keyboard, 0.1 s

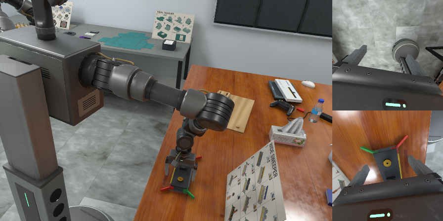R 126 893 899, 0 100 0, -97 0 22, 109. L -664 661 1509, 0 100 0, 89 0 -46, 110. Base. Camera 975, 4 53 85, 100 -7 0

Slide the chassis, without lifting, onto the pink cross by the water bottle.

R> d2 f6 w2
